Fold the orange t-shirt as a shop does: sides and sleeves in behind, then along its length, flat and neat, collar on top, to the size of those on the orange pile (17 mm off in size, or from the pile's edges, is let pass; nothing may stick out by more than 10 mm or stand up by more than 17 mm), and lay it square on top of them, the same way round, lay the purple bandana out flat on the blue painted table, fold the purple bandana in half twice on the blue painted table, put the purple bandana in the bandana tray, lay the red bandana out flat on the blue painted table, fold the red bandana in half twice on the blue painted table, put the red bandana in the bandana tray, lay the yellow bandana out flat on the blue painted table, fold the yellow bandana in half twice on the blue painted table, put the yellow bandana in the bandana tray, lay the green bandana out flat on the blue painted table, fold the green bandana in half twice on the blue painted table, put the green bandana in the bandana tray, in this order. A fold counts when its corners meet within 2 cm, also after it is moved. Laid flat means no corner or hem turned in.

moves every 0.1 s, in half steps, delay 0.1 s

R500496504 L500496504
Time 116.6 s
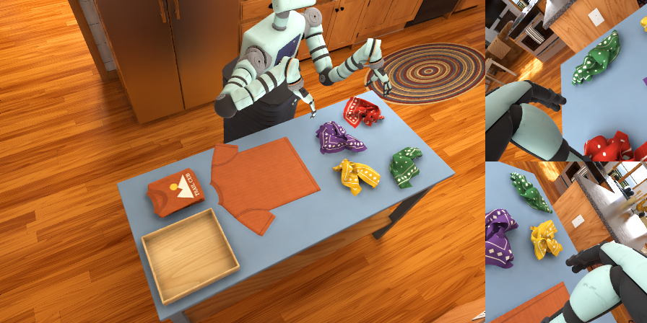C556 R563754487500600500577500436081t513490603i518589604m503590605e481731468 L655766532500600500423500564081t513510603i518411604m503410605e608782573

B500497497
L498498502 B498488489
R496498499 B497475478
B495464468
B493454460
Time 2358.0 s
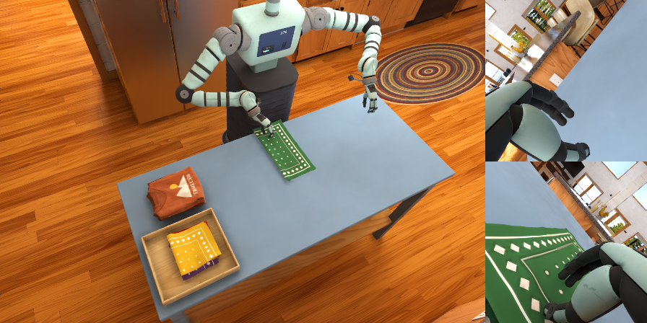C556 R531815503521595478567469432032t512518604i518563605m504562605e431773526 L650786523506598480473521594034t512484604i518437605m503438605e661741625

hold
Rt501493500
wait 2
R498496502t501493501
R500492502
R500486500498502498500
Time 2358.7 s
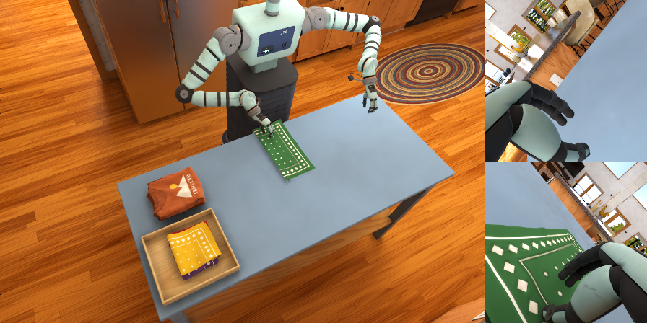C556 R530814503521595478567470432036t513514605i518563605m504562605e431773526 L650786522506598480473521594034t512484604i518437605m503438605e661741625

R500480500
R494474501500500498500t500504499
R488470501t499505499
R480466502
R478462503
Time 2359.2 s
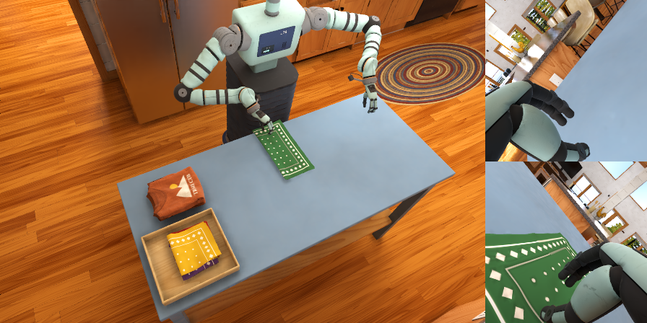C556 R530809503522595477566468432036t513513605i518563605m504562605e430771525 L650786522506598480473521594034t512484604i518437605m503438605e661741625

R480468502e481490512
R484478502t500501500e486516532
R490488501e493518527
hold
hold
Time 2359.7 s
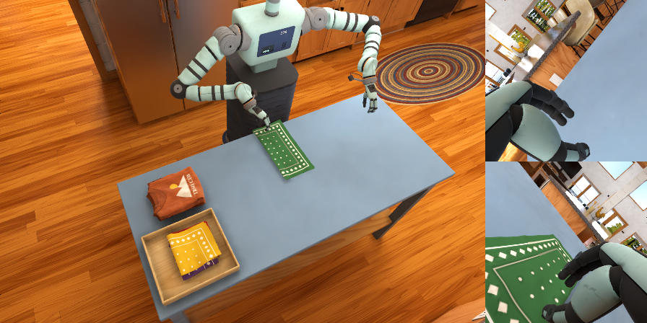C556 R525802503522595477566468432034t513516604i518563605m504562605e425769530 L650786523506598480473521594034t512484604i518437605m503438605e661741625

hold
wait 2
R500498502
hold
hold
R502502500
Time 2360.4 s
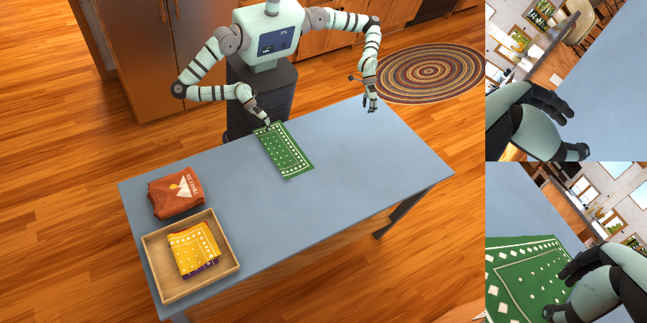C556 R525803503522595477566468432034t513516604i518563605m504562605e425770530 L650786522506598480473521594034t512484604i518437605m503438605e661741625

R506506497
R509512493
R511516491
R513520490500500502500
R513520490
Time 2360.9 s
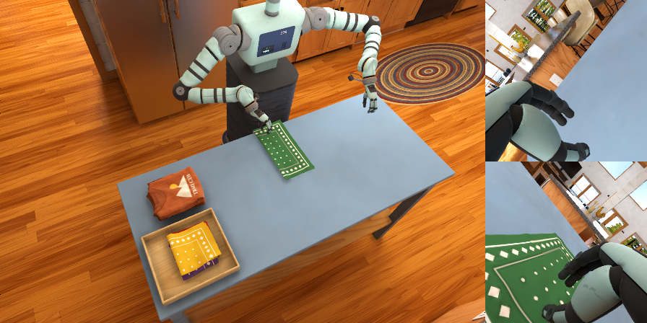C556 R528806501522595477566469432034t513516604i518563605m504562605e427772530 L650786522506598480473521594034t512484604i518437605m503438605e661741625

R511518491
R507516493
R504514498
R502512500
R500508500
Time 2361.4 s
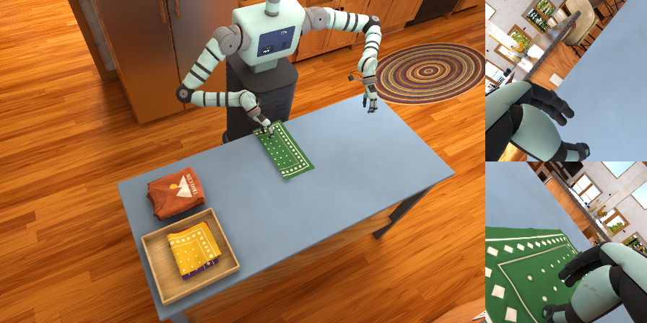C556 R530812499521595478566469432034t513516604i518563605m504562605e431776529 L650786522506598480473521594034t512484604i518437605m503438605e661741625

R500508500
R500506500
R498502502
R498500502
hold
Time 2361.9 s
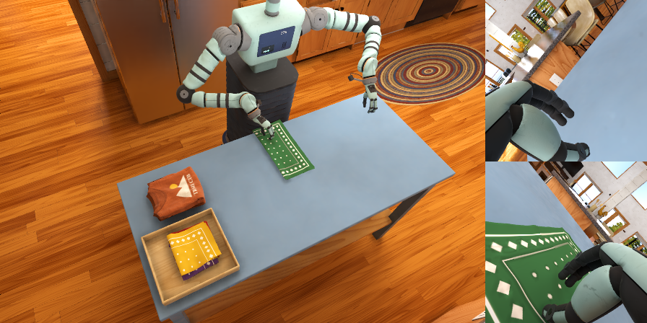C556 R531814499521595478566469432034t513516604i518563605m504562605e431777530 L650786522506598480473521594034t512484604i518437605m503438605e661741625

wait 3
R498500502
hold
R498498502500498500500
R498498502
R498500502
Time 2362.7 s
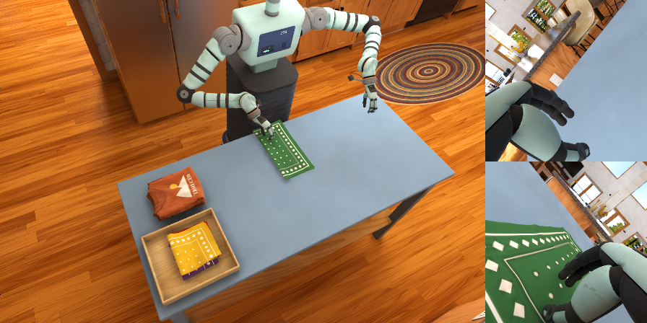C556 R531814499521595478567469432034t513516604i518563605m504562605e431777530 L650786522506598480473521594034t512484604i518437605m503438605e661741625

hold
R499498504
R499498508
R499498510
R499498510
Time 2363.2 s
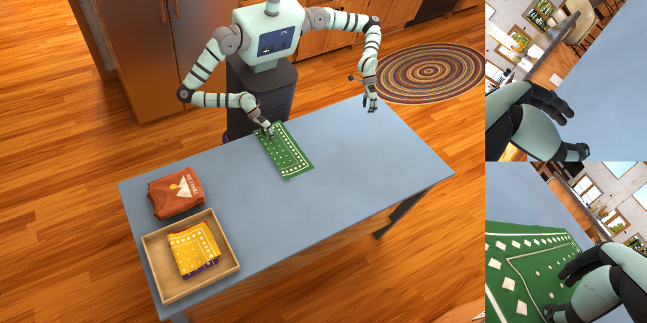C556 R531814500521595478567469432033t512517604i518563605m504562605e431777531 L650786522506598480473521594034t512484604i518437605m503438605e661741625

R499500510
Rt501499501
R499498504
Rt501497501
R498498502
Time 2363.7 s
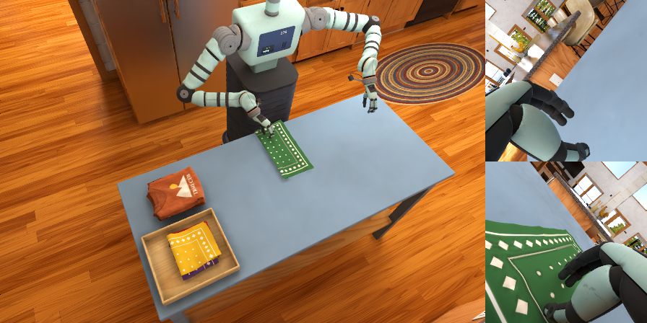C556 R531814502521595478567469432032t512518605i518563605m504562605e431778532 L650786522506598480473521594034t512484604i518437605m503438605e661741625

hold
Rt501496500
hold
hold
R498494500
R500490500
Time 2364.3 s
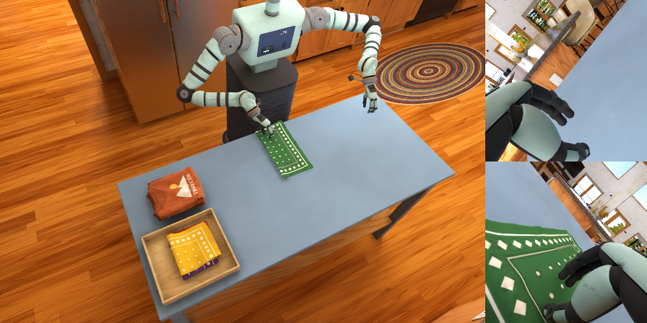C556 R531814502521595478567469432033t513517604i518563605m504562605e431778532 L650786522506598480473521594034t512484604i518437605m503438605e661741625

R500486500500502498500t500499500
R498480500t500501500
R490476499501500496500
R480474499501502494500
R468470498501502492500
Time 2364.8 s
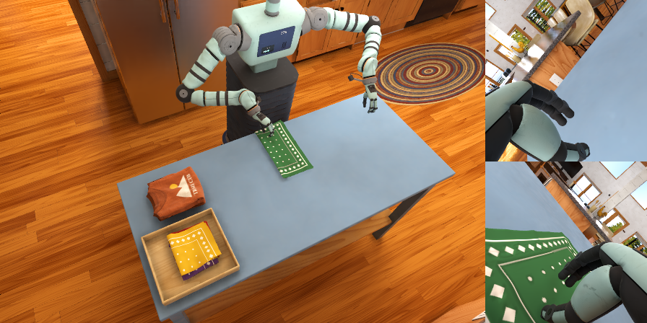C556 R530811501523595478566469432035t513515605i518563605m504562605e430776531 L650786522506598480473521594034t512484604i518437605m503438605e661741625

R457466497501504490500t499501500
R456466499501504490500
R458470499501502490500
R466478498499502492500
R476484499500502496500
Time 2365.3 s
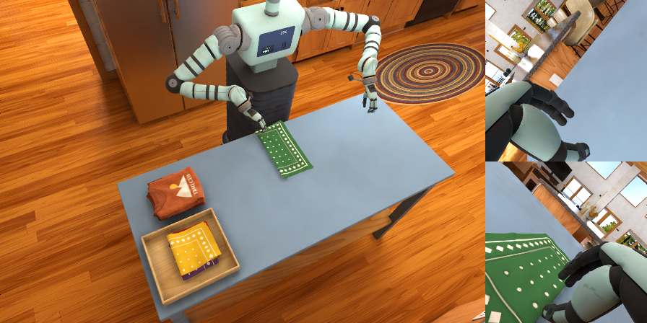C556 R520802501531593479561464429034t513516605i518563605m504562605e418764535 L650786522506598480473521594034t512484604i518437605m503438605e661741625

R488492499
R496496500
hold
hold
B499496500
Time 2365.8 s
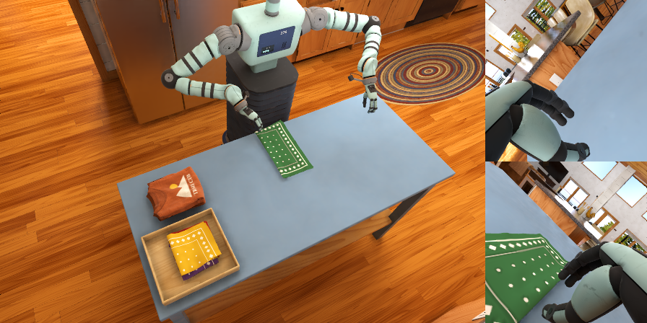C556 R517801500532592478560463429034t512516605i518563605m504562605e415760537 L650786522506598480473521594034t512484604i518437605m503438605e661741625

B498485501
R494498501500500498500 B495470503
R488500498 B493456505
B492449505
B492449504
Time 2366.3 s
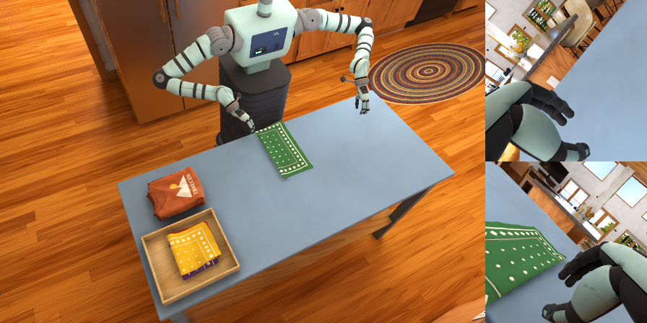C556 R504800496532592478560462430034t512516605i518563605m504562605e403760533 L637787520506598480472521594034t512484604i518437605m503438605e649741622

B493455504
B495466504
B497482502
hold
hold
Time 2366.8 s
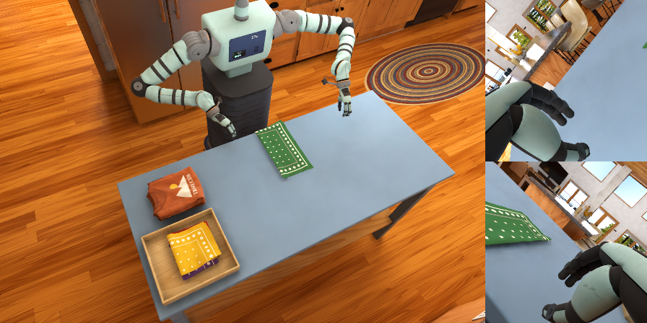C556 R486801490534592479561462430034t512516605i518563605m504562605e385761525 L618786515507598480471521593034t512484604i518437605m503438605e628741618

hold
hold
hold
hold
hold
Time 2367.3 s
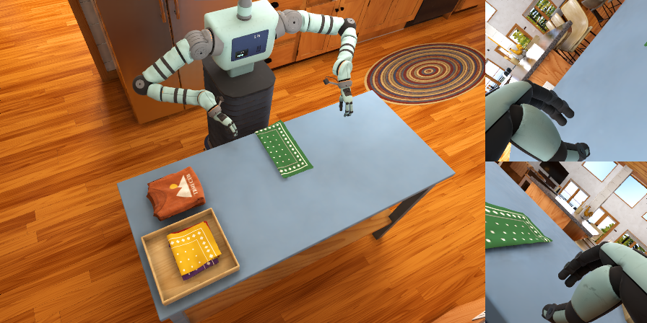C556 R487801491533592479561462430034t512516605i518563605m504562605e385761525 L620786516506598480471521593034t512484604i518437605m503438605e628741618

hold
hold
R502498504t500495500i500506500m500506500 L496498502t500506500i500494500m500494500
R502498504500500498500t500489500i500511500m500512500 L488498501498500500500t500511500i500489500m500489500
R503498508 L482498502496500500500
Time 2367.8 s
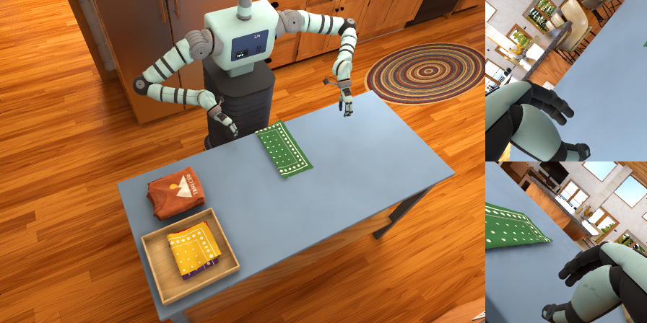C556 R487801491533592479561462430038t512514605i518565605m504565605e385761525 L619787516506598480471521593039t512486604i518435605m503435605e628741618

R507498509500500496500 L476498503496502502500
R514498512499500494500e508534519 L470502504494502503500
R516498516499500494500e512550535 L464502502492500503500
R516498518501500494500e516558546 L456502503493500505500
R518498518501500492500e521560552 L450504504491502505500
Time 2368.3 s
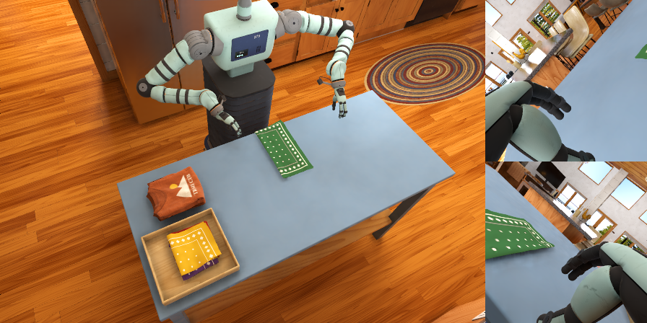C556 R491801494537590479559459430056t512505605i518573605m504574605e387768530 L611787516504597475471525592056t512495604i518427605m503427605e628745619

R518498518499502490500e522552548 L448506504491502505500
R519498520499502490500e519540536 L446506505489502505500
R521498520499500490500e518530528 L442506505489502505500
R521500520499500490500 L440506507489502505500
R521500520501500490500 L440508507487504508500
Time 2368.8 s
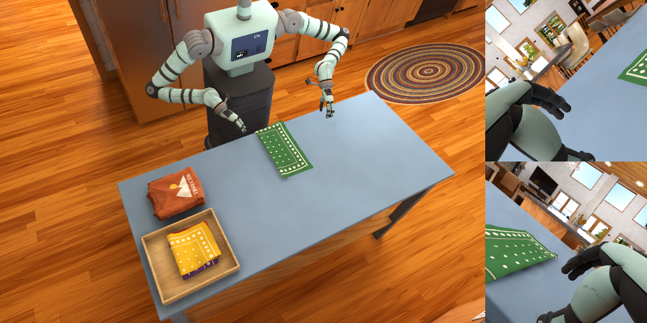C556 R497801499545587478555454430056t512505605i518573605m504574605e392781541 L596789516498594465471533590056t512495604i518427605m503427605e625754619

R519500522501500490500 L438510508487504508500
R517500520499500490500 L439508510487502508500
R516498518499500488500 L441508511485502508500
R514498516501500488500 L443510511485504506500
R512500517501500490500 L445510513487504506500
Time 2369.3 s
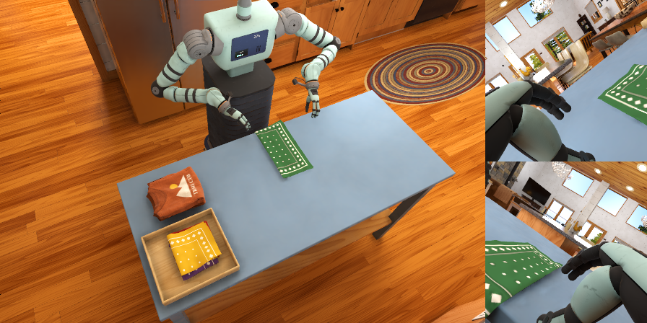C556 R502801503553582478550449430056t512505605i518573605m504574605e396787549 L580792518491588453470543586056t512495604i518427605m503427605e617769621

R510500517497502490500 L447510513487502508500
R508500517493502491500 L451512514485502508500e463540523
R508502515491502491500 L456512518485504508500
R508504515491504491500 L460512519487502506500
R506506515491504491500 L464514521484500502500
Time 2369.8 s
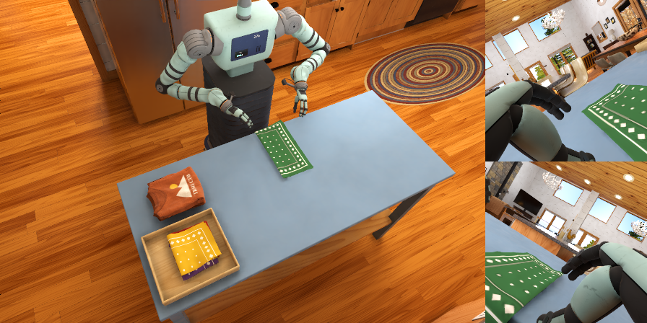C556 R505802507560575473544441432056t512505605i518573605m504574605e400791559 L566796522484580442469552580056t512495604i518427605m503427605e607781627

R506508515491502489500 L467516524482500498500
R506506515491504489500 L465520529481498496500
R506508515491504491500 L466522530479496497500
R506510513491502491500 L469524530479496495500e423520558
R505510511491502489500 L471526528481498494500
